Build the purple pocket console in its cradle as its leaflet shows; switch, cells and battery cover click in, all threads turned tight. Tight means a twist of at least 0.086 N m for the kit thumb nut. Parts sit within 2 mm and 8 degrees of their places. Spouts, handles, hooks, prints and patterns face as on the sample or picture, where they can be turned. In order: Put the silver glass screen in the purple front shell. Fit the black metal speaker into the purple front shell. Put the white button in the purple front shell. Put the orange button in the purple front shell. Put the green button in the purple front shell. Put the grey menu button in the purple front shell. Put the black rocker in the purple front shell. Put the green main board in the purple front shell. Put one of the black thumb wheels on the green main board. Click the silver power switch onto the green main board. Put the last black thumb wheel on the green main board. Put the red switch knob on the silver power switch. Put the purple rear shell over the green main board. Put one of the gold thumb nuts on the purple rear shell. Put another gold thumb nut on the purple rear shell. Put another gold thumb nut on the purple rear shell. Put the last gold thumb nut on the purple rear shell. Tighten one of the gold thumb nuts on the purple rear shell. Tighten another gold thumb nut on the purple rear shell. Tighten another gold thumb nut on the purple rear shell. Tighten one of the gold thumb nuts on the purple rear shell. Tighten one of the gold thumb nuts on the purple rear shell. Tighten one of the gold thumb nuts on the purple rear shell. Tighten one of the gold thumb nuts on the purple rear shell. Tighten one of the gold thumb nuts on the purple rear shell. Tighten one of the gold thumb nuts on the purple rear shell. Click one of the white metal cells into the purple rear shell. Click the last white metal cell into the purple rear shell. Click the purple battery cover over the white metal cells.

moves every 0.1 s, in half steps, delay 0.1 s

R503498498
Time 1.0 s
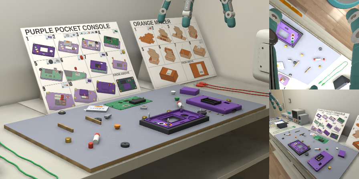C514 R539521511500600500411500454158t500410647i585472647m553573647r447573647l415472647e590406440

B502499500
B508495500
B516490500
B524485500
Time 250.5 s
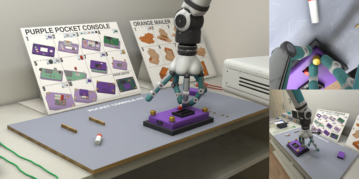C514 R542590574500600500554500416023t500481647i612463629m513515647r488515647l388463629e580441535

R506500499m499500500
Rr501500500
hold
R502498499m501499500
Rm501499500
R504498495
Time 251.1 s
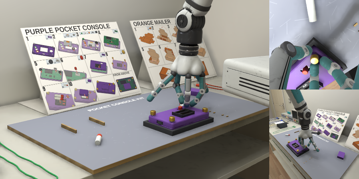C514 R542590573500600500553500415022t500481647i612463629m511516647r489516647l388463629e580441535

R505498492
hold
hold
hold
R500498500501502502500t500504500m498497500r502497500
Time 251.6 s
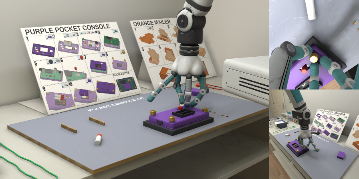C514 R543590573500600500553500415022t500481647i612463629m511515647r489516647l388463629e580441535

R500498500501506502500t500505500m497496500r503496500
R502498499500510500500t500505500m497496500r503495500
R503498501500522500500t500505500m497496500r503495500
R503498501500554500500m499499500r502497500
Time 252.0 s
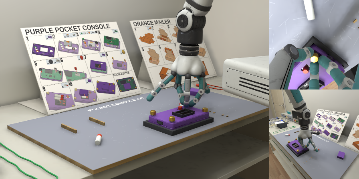C514 R542590573500600500550500413015t500485647i612463629m509512647r491513647l388463629e580441534

R503500501500584500500t500503498i499500502m498497498r502497498l501501502
R502500499500600500500t500503497i496501504r501496497l504502504
R502500499500602500500i494502505r500495497l506502505
R503500501500602500500i496502504m497499498r499496498l504501504
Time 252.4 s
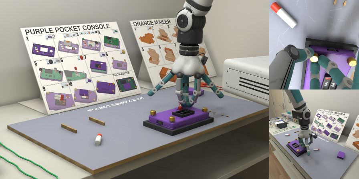C514 R542590573500600500487500401012t500486647i611464631m509511647r493512647l390465632e580441534

R503498501500604500500i498501502l501500501
R503498501500604500500
R502498499500602500500
R502498499500602500500
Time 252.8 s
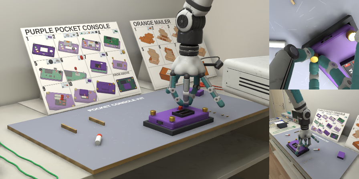C514 R542590573500600500422500438012t500486646i607465635m509511646r491511646l394466635e580441535

R502498499500602500500
R502498499500602500500
R502498499500604500500
R504498500500604500500
